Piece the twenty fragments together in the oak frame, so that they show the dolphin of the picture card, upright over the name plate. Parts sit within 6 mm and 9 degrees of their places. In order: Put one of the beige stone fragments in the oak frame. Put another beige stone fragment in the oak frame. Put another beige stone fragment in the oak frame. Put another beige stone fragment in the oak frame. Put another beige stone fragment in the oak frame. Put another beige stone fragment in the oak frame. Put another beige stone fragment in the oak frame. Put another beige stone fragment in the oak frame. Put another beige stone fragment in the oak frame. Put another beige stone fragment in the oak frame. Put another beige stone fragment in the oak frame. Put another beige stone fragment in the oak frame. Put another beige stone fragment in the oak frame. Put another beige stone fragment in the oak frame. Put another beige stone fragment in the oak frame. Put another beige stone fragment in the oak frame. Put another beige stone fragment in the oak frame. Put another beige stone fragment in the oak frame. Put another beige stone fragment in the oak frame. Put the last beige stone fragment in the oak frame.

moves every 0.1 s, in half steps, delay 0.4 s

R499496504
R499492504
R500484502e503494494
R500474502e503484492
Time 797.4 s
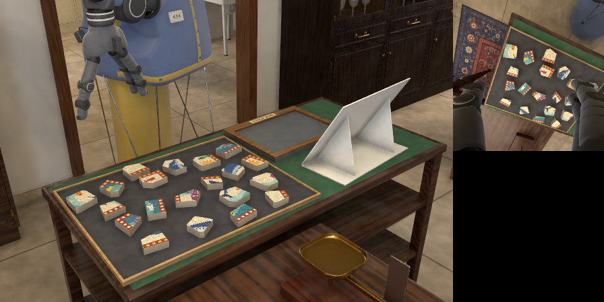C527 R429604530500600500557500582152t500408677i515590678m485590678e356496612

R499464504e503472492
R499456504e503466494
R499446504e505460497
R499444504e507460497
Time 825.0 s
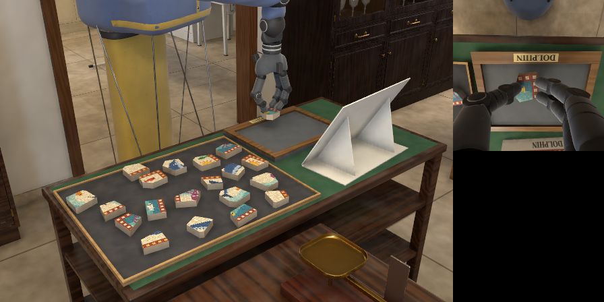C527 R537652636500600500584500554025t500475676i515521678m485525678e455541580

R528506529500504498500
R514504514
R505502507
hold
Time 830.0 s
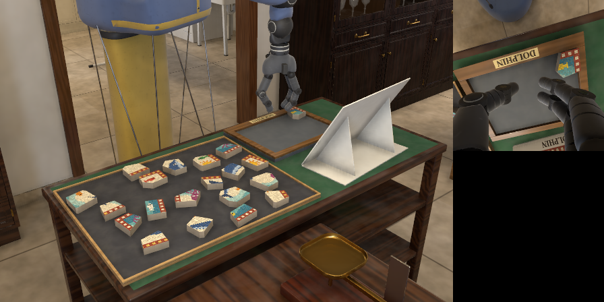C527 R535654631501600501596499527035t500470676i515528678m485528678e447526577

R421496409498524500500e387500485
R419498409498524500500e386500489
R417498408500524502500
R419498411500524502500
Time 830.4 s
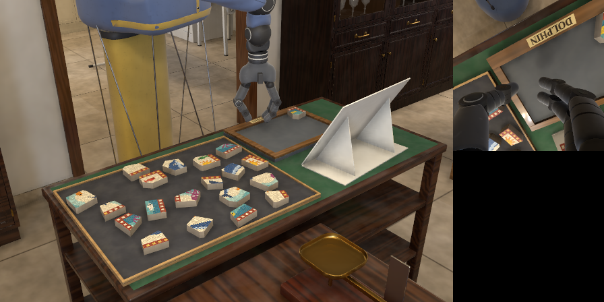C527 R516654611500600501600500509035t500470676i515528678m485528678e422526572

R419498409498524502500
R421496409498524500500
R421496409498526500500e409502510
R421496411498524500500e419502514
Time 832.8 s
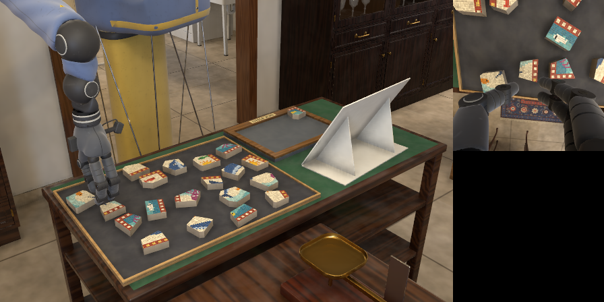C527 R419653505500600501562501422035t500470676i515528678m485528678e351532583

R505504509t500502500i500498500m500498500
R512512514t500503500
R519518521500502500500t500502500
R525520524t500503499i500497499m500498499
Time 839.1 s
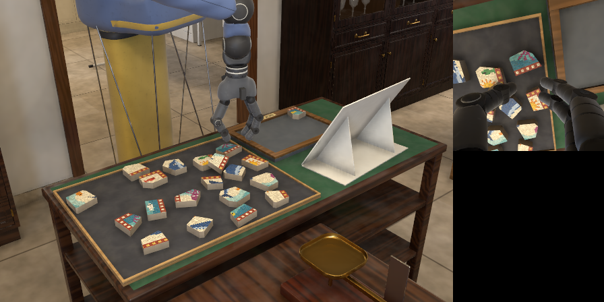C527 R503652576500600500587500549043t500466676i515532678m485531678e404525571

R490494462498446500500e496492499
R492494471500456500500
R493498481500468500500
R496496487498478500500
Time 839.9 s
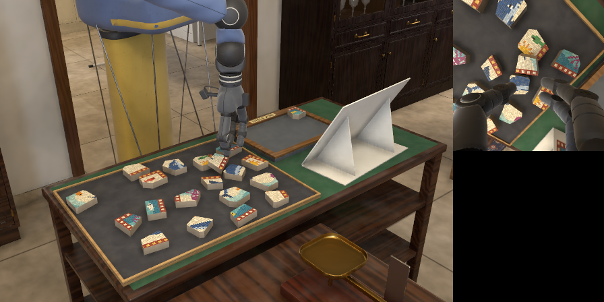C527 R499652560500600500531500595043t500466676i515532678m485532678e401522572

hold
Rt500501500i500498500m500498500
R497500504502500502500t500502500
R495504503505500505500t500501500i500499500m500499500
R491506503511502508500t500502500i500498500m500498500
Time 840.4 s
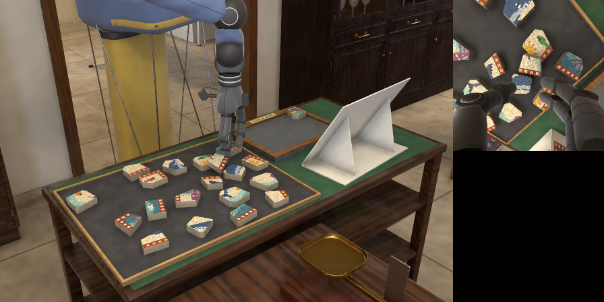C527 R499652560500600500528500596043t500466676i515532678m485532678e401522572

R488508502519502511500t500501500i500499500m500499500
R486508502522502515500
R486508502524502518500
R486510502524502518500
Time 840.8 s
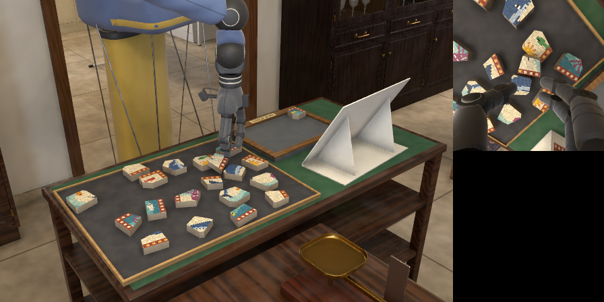C527 R498653560497600503528498596040t500468676i515531678m485530678e403523571

R486512502522502515500
R490510502516502513500e558510505
R491510505511502510500e550500504
R493510505505500505500e534500503
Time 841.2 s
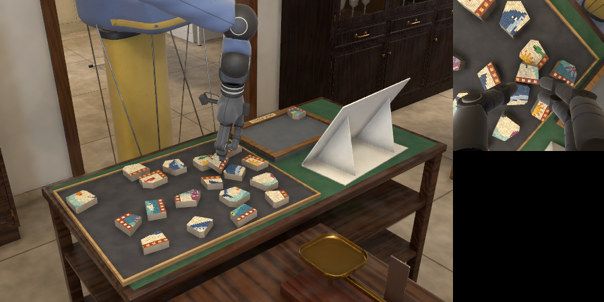C527 R495655560487597521531484594038t500468676i515530678m485529678e413525572

R493514507e522502503
R495512507e514506502
R497506506e510506502
hold
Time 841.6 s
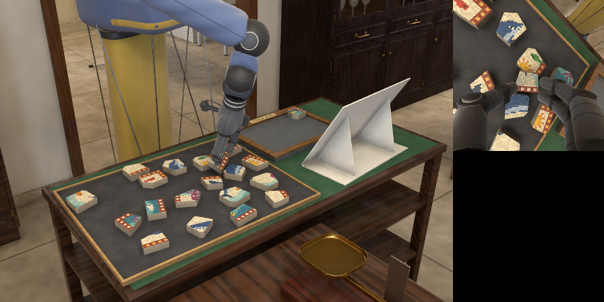C527 R493658561480593532533476591038t500468676i515530678m485529678e421525572

Rm500501500
Rt500501500i500498500m500499500
Rt500504500i500495500m500495500
hold
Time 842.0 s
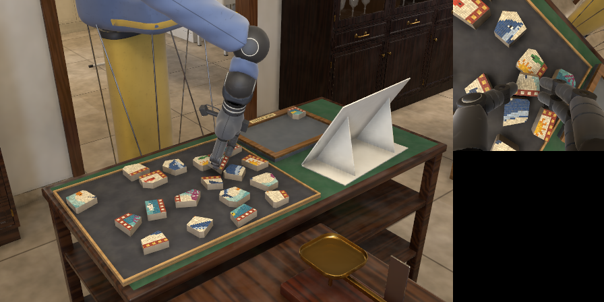C527 R492661561480592532533476591038t500468676i515530678m485529678e422525572

Rt500504500i500495500m500495500
Rt500504500i500495500m500495500
Rt500504500i500495500m500495500
Rt500499500i500495500m500499500
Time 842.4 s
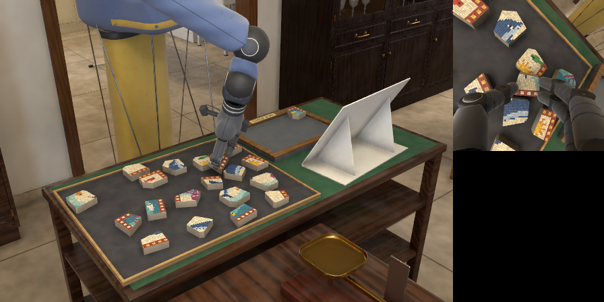C527 R492661561480593532533476591033t500471676i515526678m485527678e422525572

Ri500495500
Rt500504499i500497499m500496499
Rt500509498i500495498m500493498
Rt500513496i500492497m500490497
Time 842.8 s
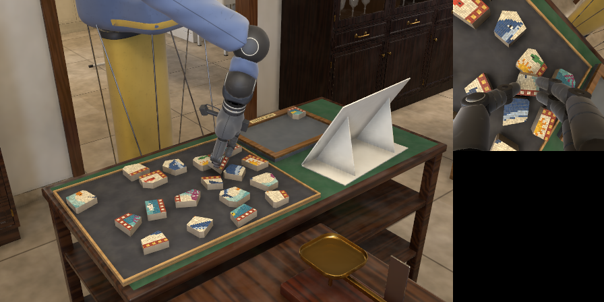C527 R492661561480593532533476591028t500473677i515522678m485526679e422525572

Rt500513496m500489497
hold
hold
R499488504
R501476506
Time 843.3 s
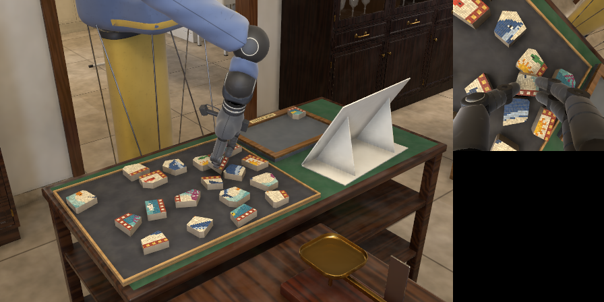C527 R492661561480593532533476591028t500473677i515521679m485525679e422525572

R510464516495496495500
R518460527491492491500
R530464545486488486500
R545474564481482481500
R560486582479476479500e498488502
R571492594479472479500e520490503
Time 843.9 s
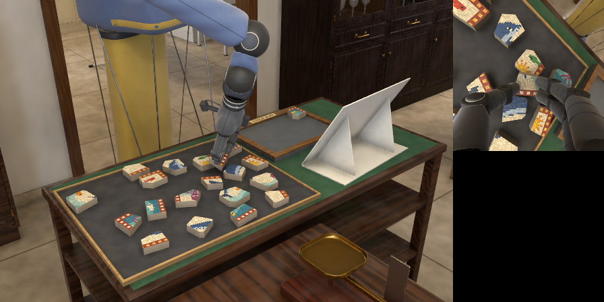C527 R493656563481594529531477592028t500473677i515521679m485525679e418522572

R576494599479470481500e536496503
R578496601480468483500e552494506
R578500601488468488500e573500511
R578496599497468495500e590498518
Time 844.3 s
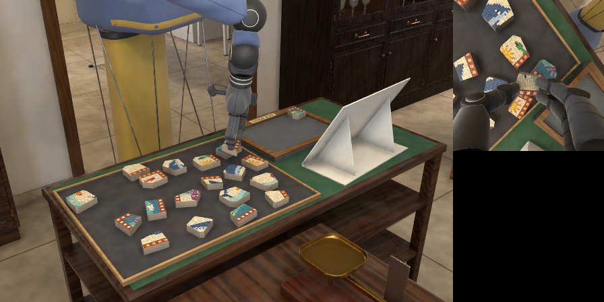C527 R505652577491599513514489598028t500473677i515521679m485525679e417518572

R578496597500468498500e598498523
R578496597502468498500
R578496599502470500500
R576498597500470500500e600502536
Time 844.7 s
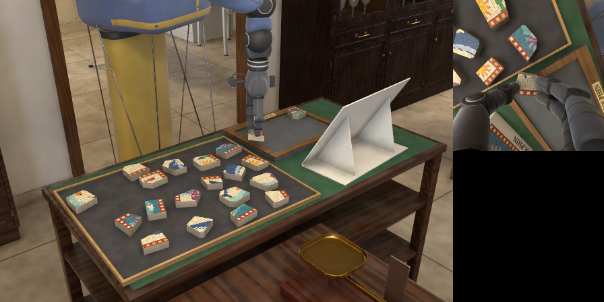C527 R523652597500600499489501599028t500473677i515521679m485525679e433517575

R576500597500468498500e599498541
R576502597500468498500
R570506588500472500500
R560508574500476500500
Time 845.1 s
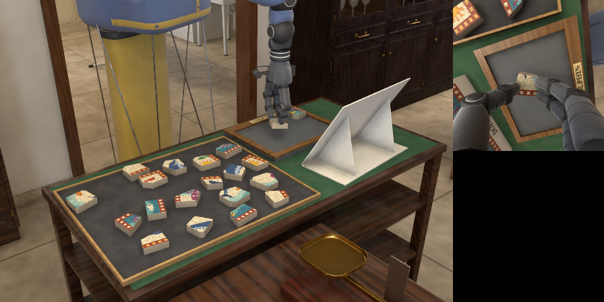C527 R541652617499600500466500594028t500473677i515521679m485525679e456516581

R546510558500482498500
R533510546500486498500e541510524
R520508529500492498500e531506521
R511504518500494498500e518506513
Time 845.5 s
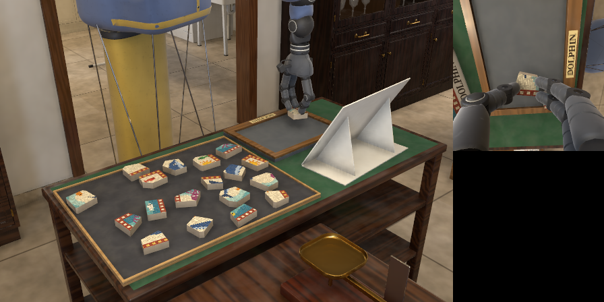C527 R557654636499600500446500584028t500473677i515521679m485525679e477517591

R505500509e507508505
R501496504e500504500
Re500504500
hold
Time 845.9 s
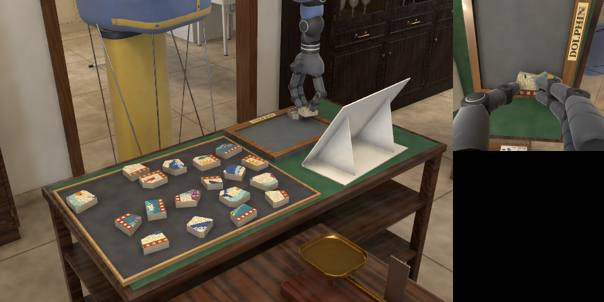C527 R564656644500600500438500579028t500473677i515521679m485525679e484518595

hold
R498500502
R498500500500502500500
R498502500
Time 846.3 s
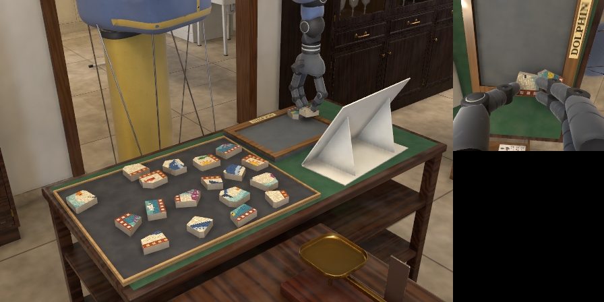C527 R565656645500600500438500578028t500473677i515521679m485525679e484518595

R500506502
R499508504
R499506504
R500504502
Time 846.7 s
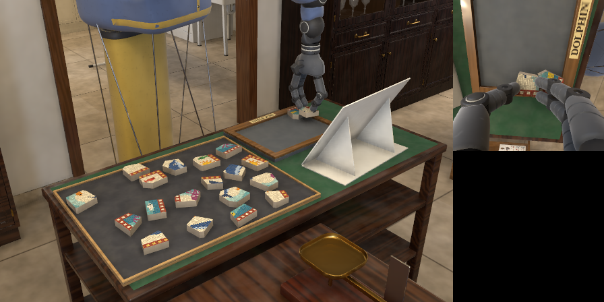C527 R565657644500600500438500579028t500473677i515521679m485525679e484519595

R500506502
R500506502
R500506502
R499504506
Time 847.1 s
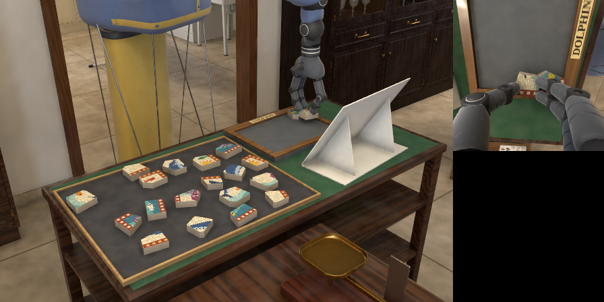C527 R565659645500600500438500579028t500473677i515521679m485525679e484520595

R498504510500498500500
R498500510
Ri500491497
Rt500509497i500495497m500492497
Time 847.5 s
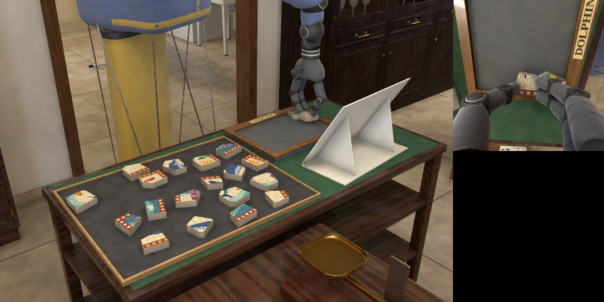C527 R565661644500600500438500579028t500473677i515521679m485525679e484522595

Rt500503499i500502499m500498499
Rt500498500i500506500m500502500
Rt500497500i500507500m500503499
hold
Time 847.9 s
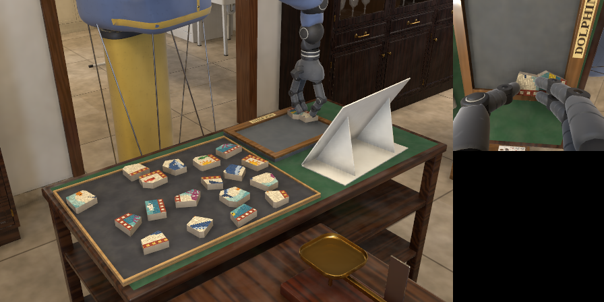C527 R565662646500600500438500578028t500473677i515521679m485525679e485522595

Rm500502500
Ri500501500
hold
hold
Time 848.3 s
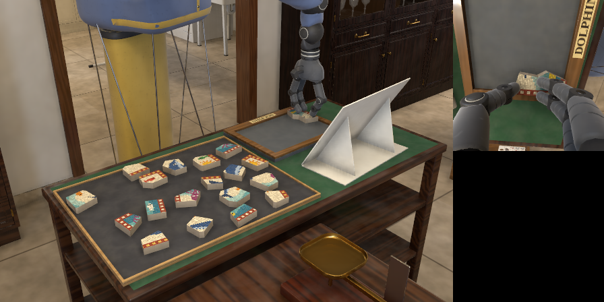C527 R565661645500600500438500578033t500471677i515527678m485527678e485522595

R498488502
R498478500500502500500
R496470489500508500500
R489468476498516502500t500503500i500497500m500497500
R481474455498528500500t500504499i500498500m500497499
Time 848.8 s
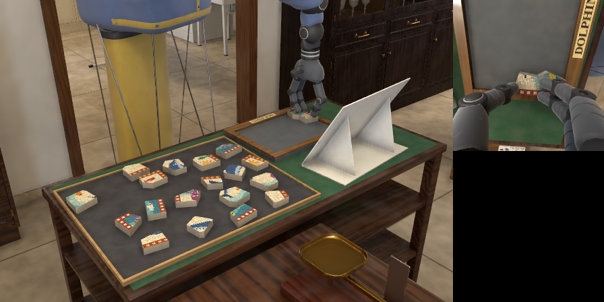C527 R565661645500600500438500578036t500470677i515528678m485529678e484522595

R472480435500538500500t500502500i500498500m500498500
R463488411500550500500t500504499i500498499m500497499e430506457
R459494397500562500500t500499500i500501500m500501500e425508458
R456498392500566500500t500499500i500500501m500499500e421512460
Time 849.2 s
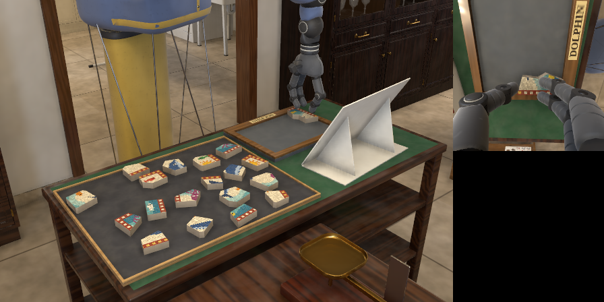C527 R562655639500600499448501585032t500472677i515527678m485527678e479519592

R454498390500566502500i500500501m500500501e421516462
R454496390500564502500e424516466
R454498392498564500500e426514470
R454498390498566500500e431516475
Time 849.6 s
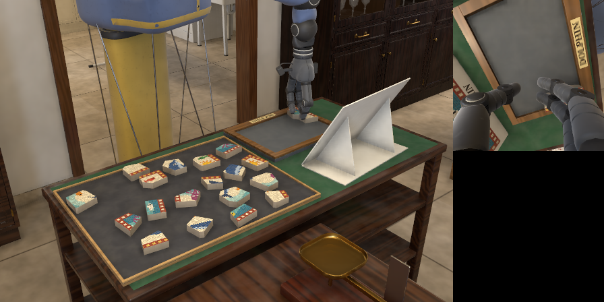C527 R553654618500600500489500599031t500473676i515526678m485526678e462520583

R454496390498566500500e438516480
R456496390498564500500e444514483
R454498390498564502500
R456496390500566500500
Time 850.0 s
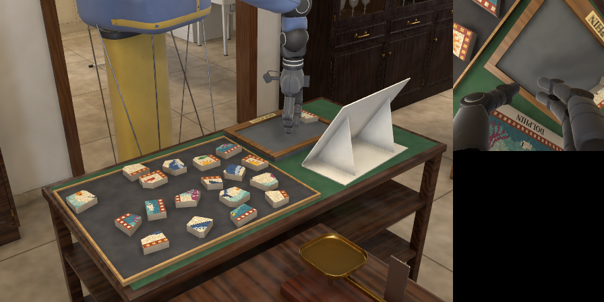C527 R542654594500600500538500593031t500472676i515526678m485526678e445523577

R454500390500566500500
R454496390498564500500
R454496392498564502500e473512494
R456494390498566502500e483508495
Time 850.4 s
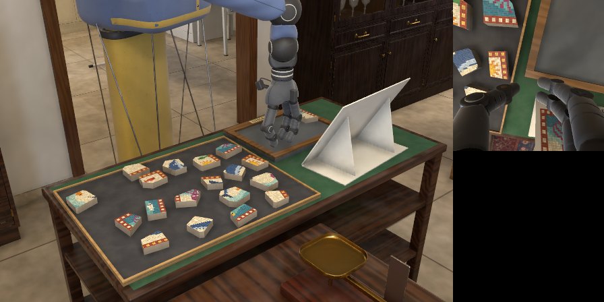C527 R532654569500600501578500563031t500472676i515526678m485526678e432526574

R456494390498566500500e484512498
R454496390498564500500
R454498392498564500500
R456498392496564501500
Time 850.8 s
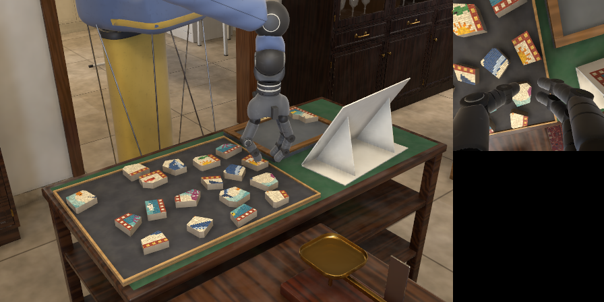C527 R521654545500600501598500518031t500472676i515526678m485526678e424528572

R454494392496564501500
R460492403498558500500e525518506
R464494416498552500500e536518505
R475490436496540501500
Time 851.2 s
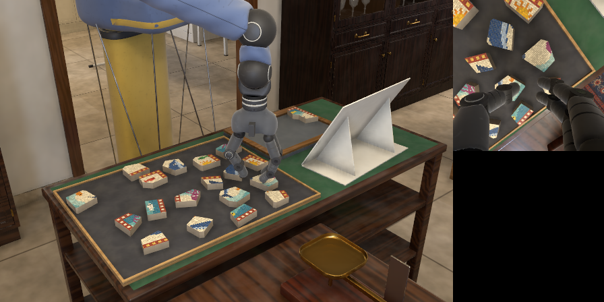C527 R510654520500600501595500469031t500472676i515526678m485526678e422532572

R481492455498528502500
R488492474498518500500
R494494487498510500500
R497494495
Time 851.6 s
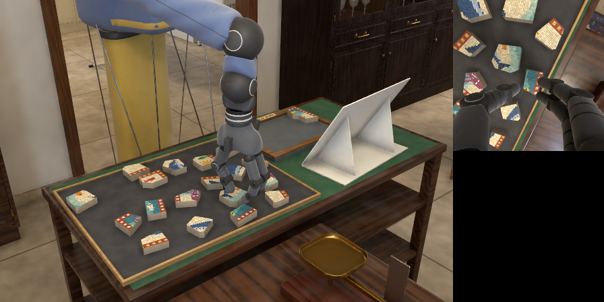C527 R502653501500600501576501435031t500472676i515526678m485526678e426535573

R500496502
hold
hold
R505504509t500501500i500498499m500498499
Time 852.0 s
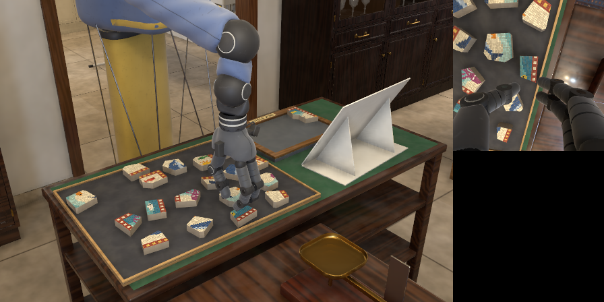C527 R500653496500600501570501428031t500472676i515526678m485526678e428536573

R510514516t500504499i500495499m500495499
R517520523500498500500t500501500i500498500m500498500
R520520527500496500500t500505499i500496499m500496499
R518522525t500500501i500501501m500502501
R511524520498498500500i500501500m500502500
